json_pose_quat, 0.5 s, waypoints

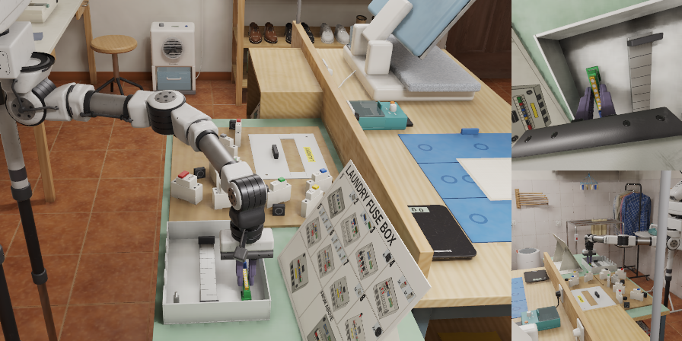R 751 -435 33, 1 -1 -100, -100 0 -1, 13. Base. Camera 641 -1419 881, 11 86 -50, 99 -10 4
{"arm": {"position": [0.751, -0.435, 0.033], "rotation": [0.002, -0.706, 0.708, -0.007], "gripper": 0.013}, "base": [0.000, 0.000, 0.000]}

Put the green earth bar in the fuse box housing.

{"arm": {"position": [0.751, -0.434, 0.017], "gripper": 0.000}}
